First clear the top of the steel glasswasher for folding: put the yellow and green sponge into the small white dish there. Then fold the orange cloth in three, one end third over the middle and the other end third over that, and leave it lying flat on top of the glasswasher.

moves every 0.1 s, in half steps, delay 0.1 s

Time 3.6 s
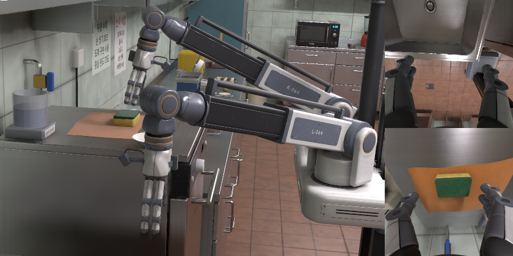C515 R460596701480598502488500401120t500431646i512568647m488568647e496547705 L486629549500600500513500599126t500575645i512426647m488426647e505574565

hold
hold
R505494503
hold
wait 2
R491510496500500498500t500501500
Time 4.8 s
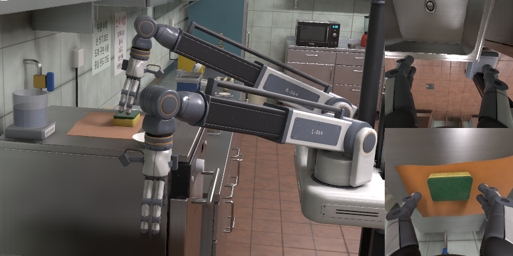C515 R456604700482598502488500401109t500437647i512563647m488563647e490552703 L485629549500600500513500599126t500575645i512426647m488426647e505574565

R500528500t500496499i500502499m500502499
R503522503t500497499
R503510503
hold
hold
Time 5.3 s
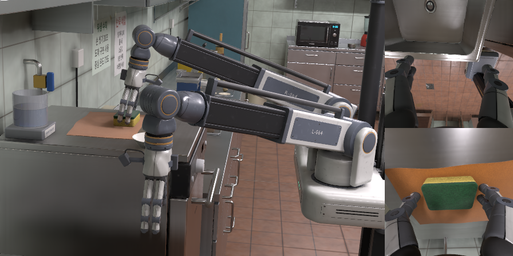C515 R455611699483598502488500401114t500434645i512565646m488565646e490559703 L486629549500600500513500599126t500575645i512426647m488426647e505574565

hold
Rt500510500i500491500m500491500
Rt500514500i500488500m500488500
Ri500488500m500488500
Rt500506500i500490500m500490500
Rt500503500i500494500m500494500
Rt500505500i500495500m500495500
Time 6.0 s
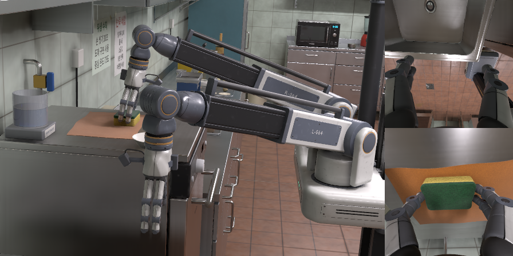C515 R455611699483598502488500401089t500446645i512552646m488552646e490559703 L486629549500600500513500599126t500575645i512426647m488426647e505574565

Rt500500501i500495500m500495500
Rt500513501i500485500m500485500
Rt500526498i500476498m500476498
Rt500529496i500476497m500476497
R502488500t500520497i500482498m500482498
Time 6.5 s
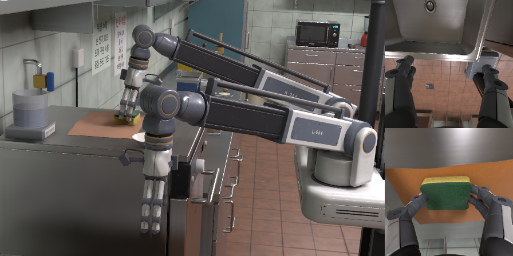C515 R455610699483598502488500401069t500454646i512541646m488541646e490558703 L486629549500600500513500599126t500575645i512426647m488426647e505574565

R502470500i500486499m500486499
R506452491500498500500t500509499
R514442475500496500500t500506500i500492500m500493500
R524446454498494500500t500505500
R531458433498492501500t500504500i500496500m500497500
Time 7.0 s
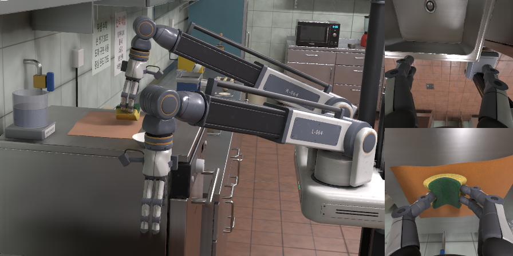C515 R456602697483599502489500401046t500465645i512528646m488527646e490551700 L485629549500600500513500599126t500575645i512426647m488426647e505574565

R534474422500490500500t500503500
R537486416500490500500i500497500m500498500
R537494414500490500500t500502500
R539496415500490500500t500503499m500498500
R537496416500490500500t500503499
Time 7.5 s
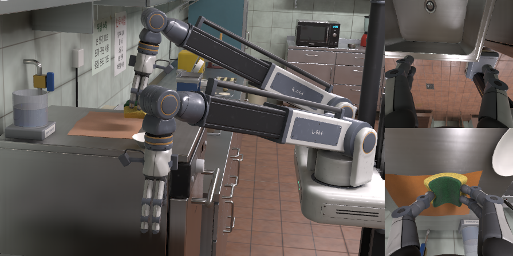C515 R464597676483598500498500400050t500462646i512530647m488528647e497546684 L486629549500600500513500599126t500575645i512426647m488426647e505574565

R537498416498490500500i500497499
R536498418498492500500m500498499
R536498420500492500500
R532500428500492500500t500504499
R527504439498492500500t500504500
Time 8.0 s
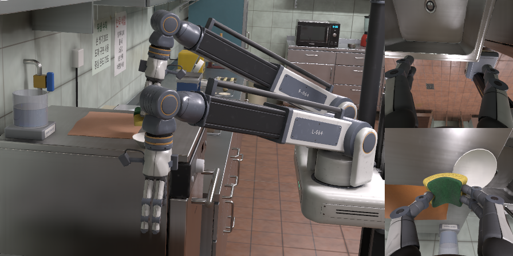C515 R473597654483598499506500400053t500460646i512531647m488529647e505546666 L486629549500600500513500599126t500575645i512426647m488426647e505574565

R522506454498494500500
R516506467
R511502482500498502500m500497500
hold
R504498501
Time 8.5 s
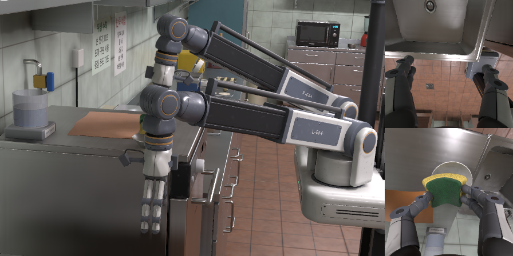C515 R478598642483598498510500401054t500459646i512531647m488530647e508548656 L486629549500600500513500599126t500575645i512426647m488426647e505574565

hold
hold
R500506502
R500516502500500498500
R500522500
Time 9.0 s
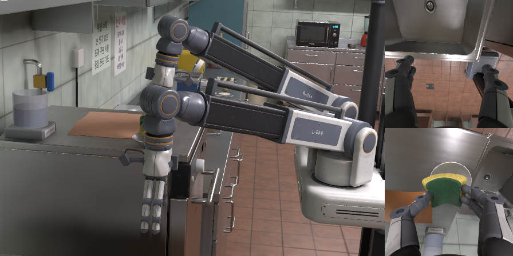C515 R478600642482598498511500401054t500459646i512531647m488530647e509549656 L486629549499600500513500599126t500575645i512426647m488426647e505574565

R500520500
R502516500
R501512502
hold
R501502502
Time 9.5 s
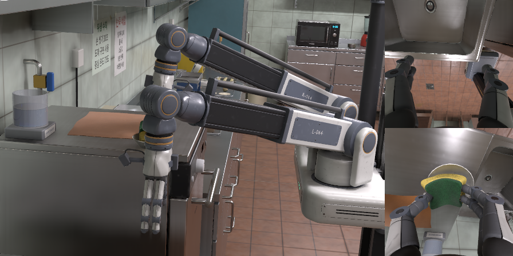C515 R478604641483599498511500401054t500459646i512531647m488530647e508553655 L486629549499600500513500599126t500575645i512426647m488426647e505574565

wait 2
Rm500497499
Rt500498501i500504501m500505501
Rt500486501i500520501m500521501
Rt500480499i500529499m500530499
R501498502t500480499i500525498m500526498
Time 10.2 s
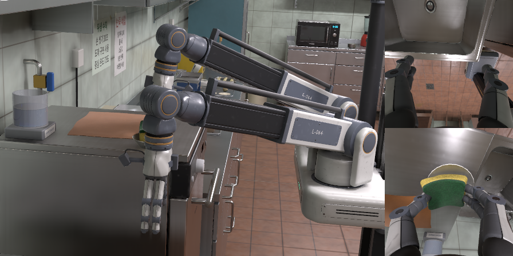C515 R478605641483599498511500401070t500453647i512540648m488539648e508553655 L486629549499600500513500599126t500575645i512426647m488426647e505574565

R501498502t500485498m500517498
Rt500493499i500506499m500506499
Rt500500499i500501500
Rt500503500m500499500
Ri500499500m500499500
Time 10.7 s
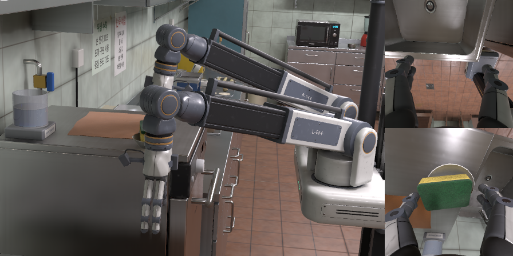C515 R478605641483599498511500401114t500433645i512564647m488564647e508553656 L486629549500600500513500599126t500575645i512426647m488426647e505574565

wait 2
R503496503
hold
R501492502
R501474502
R501456504
R500446518498502501500
R493450537496504501500
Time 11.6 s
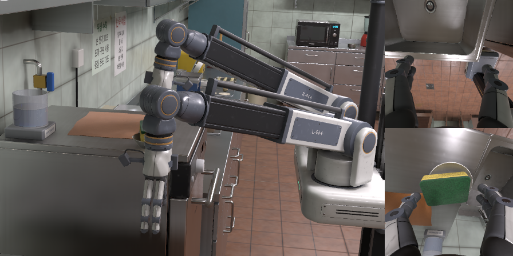C515 R477600642483599498511500401110t500435645i512563647m488563647e508549656 L486629549500600500513500599126t500575645i512426647m488426647e505574565

R483472568497506495500
R474496597499506487500
R471510610501508486500
R470512612501510488500
R471514610500510490500
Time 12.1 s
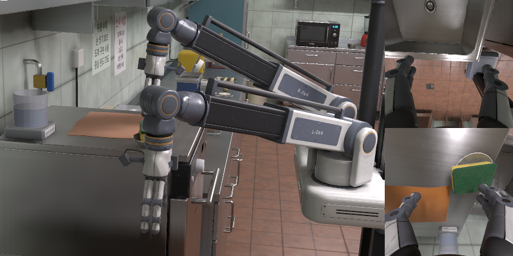C515 R472595660489599497505498400110t500435645i512563647m488563647e500545672 L486629549500600500513500599126t500575645i512426647m488426647e505574565

R471516610500508490500
R471518610500508492500
R471518610501508494500
R474520607501510496500
R476522599500508498500
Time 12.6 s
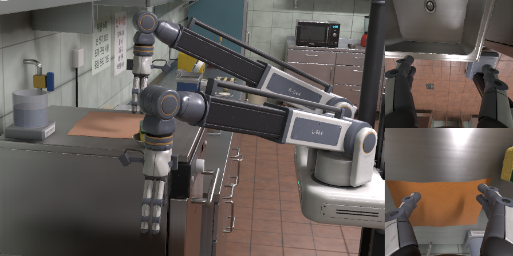C515 R464600689497600498497498400110t500435645i512563647m488563647e489549696 L486629549499600500513500599126t500575645i512426647m488426647e505574565

R481532580500506498500
R486540556503504497500
R495540530
R499530512500502500500
R501516502
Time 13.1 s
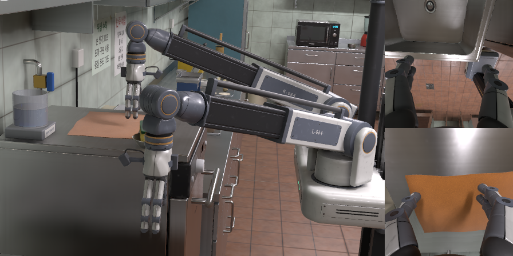C515 R460610706500600499492499400110t500435645i512563647m488563647e484557710 L485629549500600500513500599126t500575645i512426647m488426647e505574565

hold
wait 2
R504496501
hold
R504500501
R502502500
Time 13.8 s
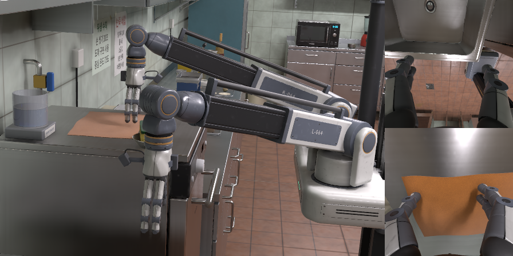C515 R460612707500600498492498400110t500435645i512563647m488563647e484559711 L486629549500600500513500599126t500575645i512426647m488426647e505574565

R502504500
R501504502
R503504503
R503502503
hold
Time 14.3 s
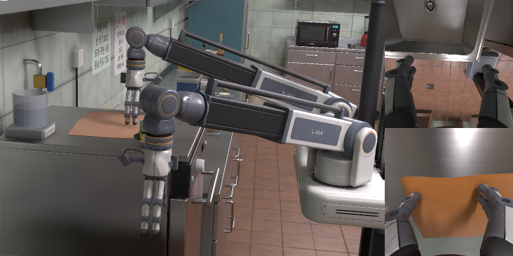C515 R460614707500600498492498400110t500435645i512563647m488563647e484560711 L486629549500600500513500599126t500575645i512426647m488426647e505574565

R502498500
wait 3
R503500503
R503502503
R501504502
R502504500
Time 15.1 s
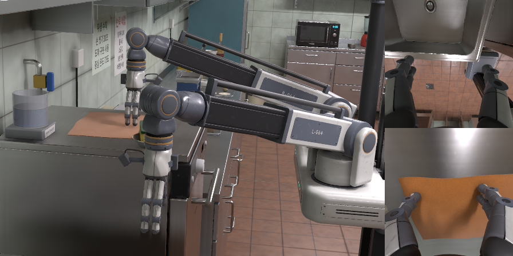C515 R460614707500600498492498400110t500436645i512563647m488563647e484561711 L486629549500600500513500599126t500575645i512426647m488426647e505574565

R502504500
Rt500501501
hold
hold
R510504511498500500500
R523504522t500502501i500501500
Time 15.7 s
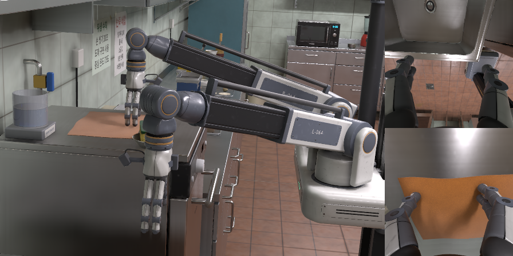C515 R460614706500600499492499400111t500435645i512563647m488563647e484561710 L486629549499600500513500599126t500575645i512426647m488426647e505574565

R537504536498502500500
R547504544
R551506545t500501500
R547506542498502500500
R539506534i500499500
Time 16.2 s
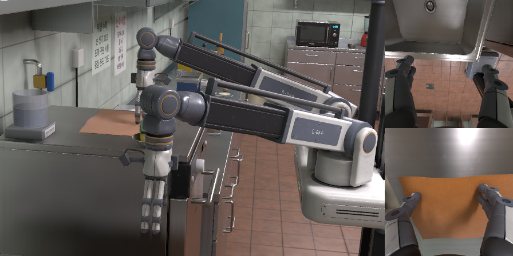C515 R468614714499600500491500400110t500436646i512564647m488563647e492561717 L486629549499600500513500599126t500575645i512426647m488426647e505574565

R528506528
R518506519
Rm500499500
hold
R503504503i500498500
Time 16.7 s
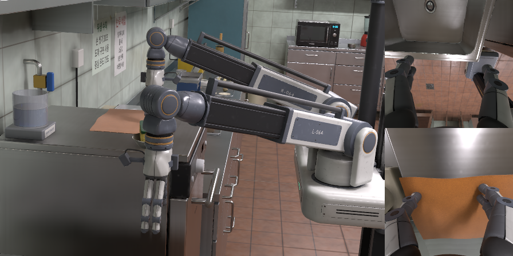C515 R474614720500600500490500400110t500437646i512564646m488563646e498562721 L486629549499600500513500599126t500575645i512426647m488426647e505574565

Rt500499500
R501488502t500508500i500491500m500491500
R501468502t500511500i500487500m500487500
R499454512491502502500t500510500i500487500m500488500
R495452528481502503500t500506500i500487500m500488500
R488466542470502505500t500504500i500487500m500488500
R481484551464502506500t500505500i500488500m500488500
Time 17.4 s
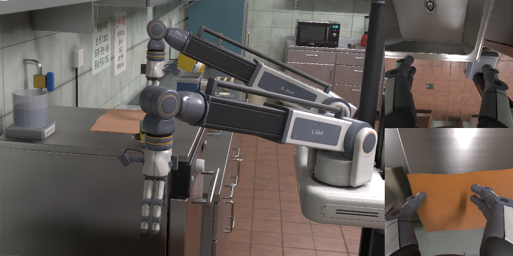C515 R473607722499600494489493401084t500447646i512548646m488549646e498556727 L486629549500600500513500599126t500575645i512426647m488426647e505574565

R478498554460502505500t500507500i500488500m500488500
R480502557459502507500t500509500i500489500m500488500
R480502557459502507500t500509500i500495500m500495500
R480502555459502507500t500509500i500496500m500495500
R478504554459502507500t500512500
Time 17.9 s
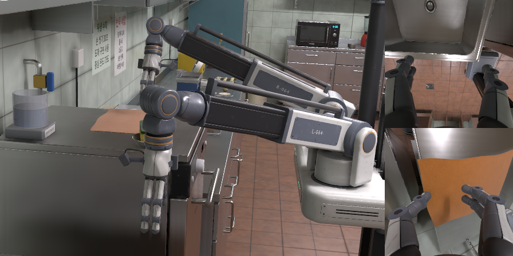C515 R468606735493591460489459409057t500458646i512532646m488532647e495559755 L486629549499600500513500599126t500575645i512426647m488426647e505574565

R480504555461502507500t500505499i500495499m500495499
R482512549463502507500t500514496i500487497m500486497
R485528535470502505500t500502500i500499500m500499500
R489542518481502503500t500511498i500495499m500495499
R496550499t500498502i500506502m500506502
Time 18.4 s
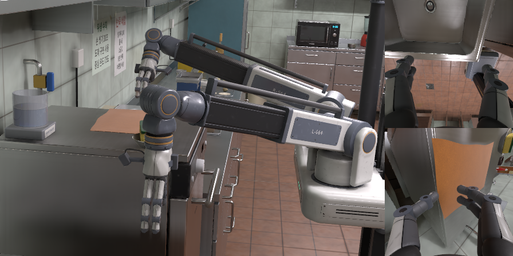C515 R462609747488573432491431428034t500472644i512523645m488523645e492571779 L486629549499600500513500599126t500575645i512426647m488426647e505574565

R500546490498500501500m500505501
R502536490i500505501
R501524494
Rt500499500
hold
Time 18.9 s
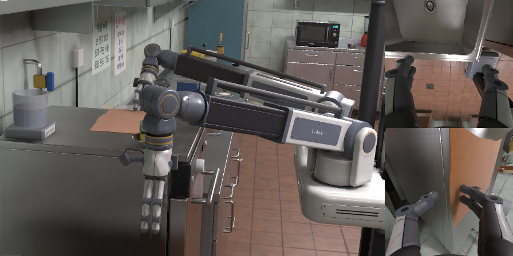C515 R461620746487570429491428431041t500471646i512529647m488529646e492582779 L486629549500600500513500599126t500575645i512426647m488426647e505574565

hold
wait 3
R502498499
hold
hold
hold
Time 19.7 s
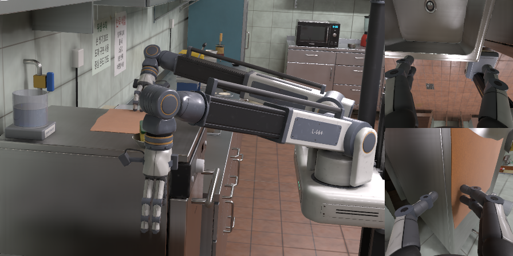C515 R461620745487570430491429431042t500470646i512529646m488529646e492582779 L486629549500600500513500599126t500575645i512426647m488426647e505574565

R503498505
R502500509
R502500509
R503500505
R503500503
Ri500498500
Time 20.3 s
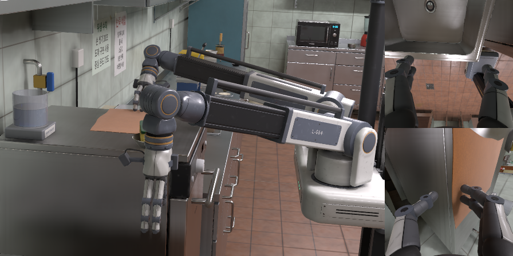C515 R461621746487570430491428431043t500470646i512530647m488530647e492582780 L486629549499600500513500599126t500575645i512426647m488426647e505574565

Rm500499500
R502500500i500497500
Rm500498500
Ri500496500
hold
Rt500505500i500494500m500494500
R503500503m500495500
Rt500505500m500494500
R503502505t500505500i500499499m500494499
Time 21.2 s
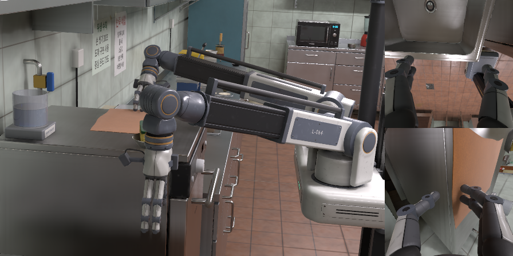C515 R461620747487570429491428431038t500474646i512530647m488529647e492582780 L486629549499600500513500599126t500575645i512426647m488426647e505574565

Rt500505500m500493499
R503500505t500505500m500498499
Rt500505500
R501500504t500505500i500499500
R501500504t500505500i500500501m500499500
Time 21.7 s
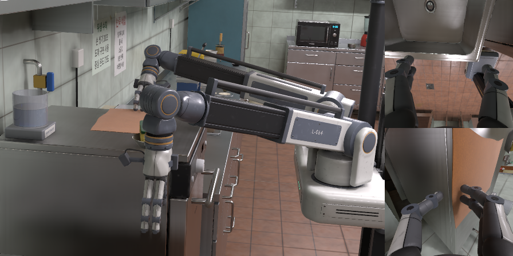C515 R461621747487570429491428431031t500482645i512530646m488529647e492582781 L486629549499600500513500599126t500575645i512426647m488426647e505574565

R503500505t500505500i500500501
Rt500505500i500499500m500499500
Rt500505500
R501498502t500505500i500499499
Rt500505500
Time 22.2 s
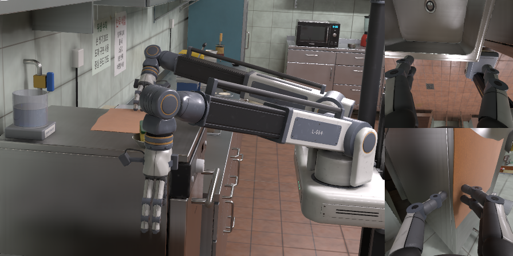C515 R461621748487570429491428431024t500489646i512531647m488530647e492582781 L486629549499600500513500599126t500575645i512426647m488426647e505574565

Rt500505500
Rt500505500
Rt500505500
Rt500503499i500497500m500496499
Rt500510494i500490498m500489497
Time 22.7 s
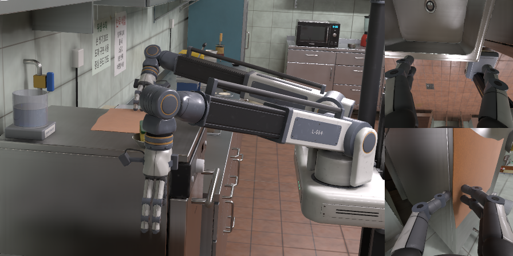C515 R461621748487570430491428431017t500497646i512531646m488530647e492582781 L486629549499600500513500599126t500575645i512426647m488426647e505574565

Rt500502500i500495500m500494500
Ri500496500
Ri500496501m500501501
Ri500495500m500501500
hold
R502498500t500506497i500494499m500493499
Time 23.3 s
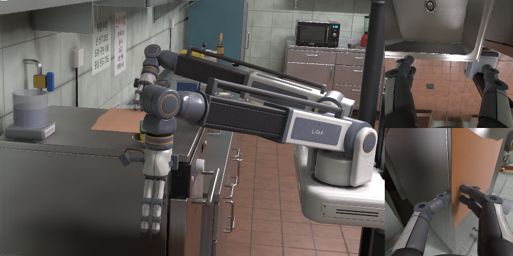C515 R461620748487570429491428431012t500499645i512528647m488528647e492582782 L486629549499600500513500599126t500575645i512426647m488426647e505574565

R502496500t500515491i500486496m500485496
R502494499t500498501i500499500m500495500
R502494500t500494503i500500501m500500501
R502492500t500503499i500493499m500494499
R502488500t500516490i500484495m500485495
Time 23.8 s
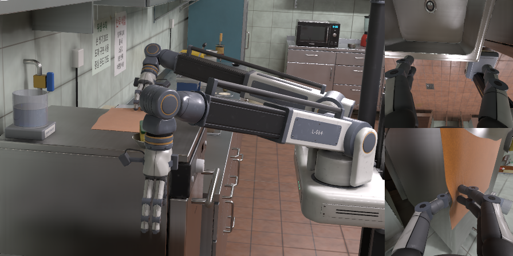C515 R461619748487570430491428431006t500501644i512525647m488523647e492581781 L486629549500600500513500599126t500575645i512426647m488426647e505574565

R502486499504500499500t500521485i500480493m500481493
R503484497511500498500t500517487
R502484492519500498500
R500484490528500496500m500484494
R499484487534500496500
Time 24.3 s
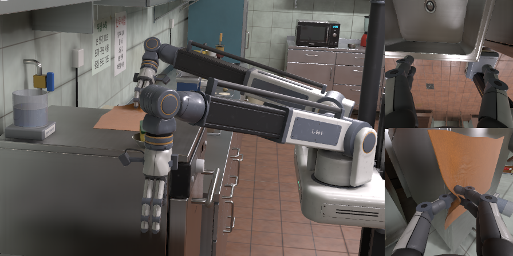C515 R461616747488576437490436424000t500507641i512517645m488519645e492576778 L486629549500600500513500599126t500575645i512426647m488426647e505574565

R499482485538500495500
R501482486538500495500
R501482486538500497500
R499484485538498497500
R500484484538498495500
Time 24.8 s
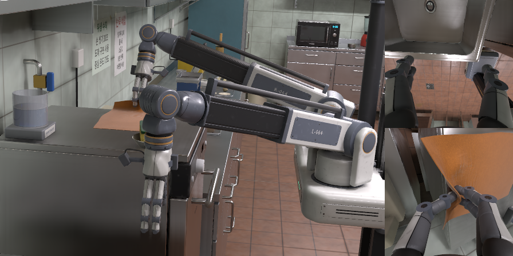C515 R461613744492593465488465407000t500507641i512516645m488519645e490564762 L486629549500600500513500599126t500575645i512426647m488426647e505574565

R499484485538500495500
R499484485538500497500t500515489
R500488484538500497500
R500490482540500497500
R500490482540500497500
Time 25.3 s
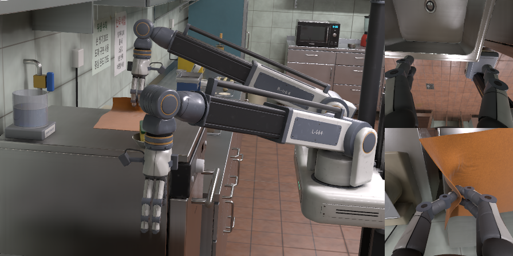C515 R460610741496600499488499401000t500507641i512516645m488519645e487557741 L486629549500600500513500599126t500575645i512426647m488426647e505574565

R501490480538500497500
R501492480538500497500
R500492482538498497500
R500492482538498497500
R500494482537500499500
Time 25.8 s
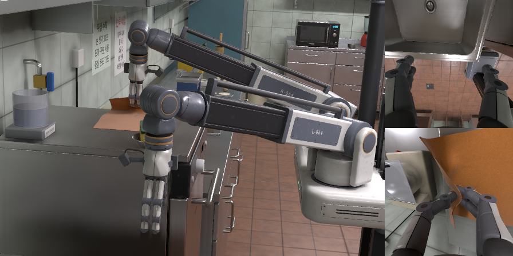C515 R459608736498594533489533406000t500507641i512516645m488519645e485558720 L486629549500600500513500599126t500575645i512426647m488426647e505574565

R502494484533500498500
R501494486529500499500
R500494490523500499500
R502496492517500498500
R502496499511500498500
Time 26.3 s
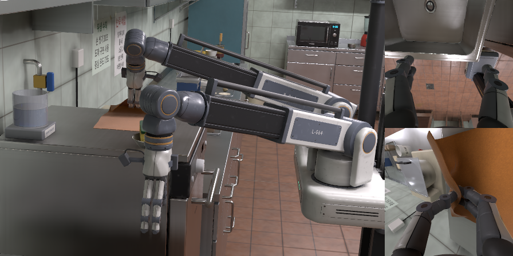C515 R459606733500582557490556418000t500508641i512516645m488519645e484563703 L486629549500600500513500599126t500575645i512426647m488426647e505574565

hold
hold
hold
hold
hold
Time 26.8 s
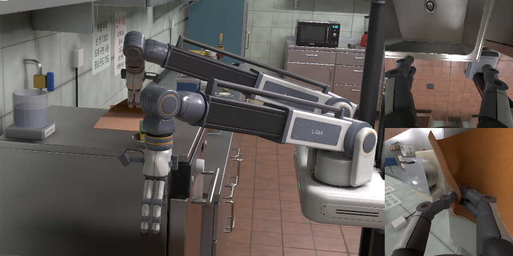C515 R459606732500580559490559420000t500508641i512516645m488519645e483564701 L486629549500600500513500599126t500575645i512426647m488426647e505574565

R503498503
hold
hold
hold
R501494486506496501500
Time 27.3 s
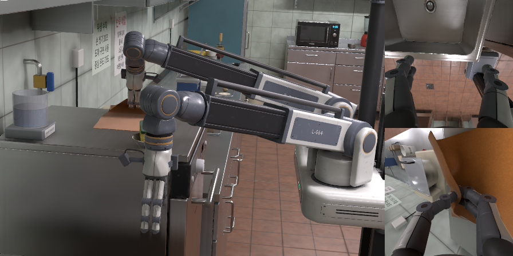C515 R459606733500580559490559420000t500508641i512516645m488519645e483564701 L486629549500600500513500599126t500575645i512426647m488426647e505574565

R501490469512492503500
R501488453514490503500
R503492447513490505500
R501500447509490506500
R502506451504490507500
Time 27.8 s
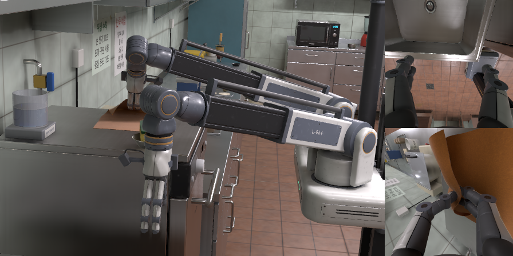C515 R459605722493574567494566425000t500508641i512516645m488519645e486566690 L486629549500600500513500599126t500575645i512426647m488426647e505574565

R501506461502494507500
R502506474501496506500
R501502488
hold
hold
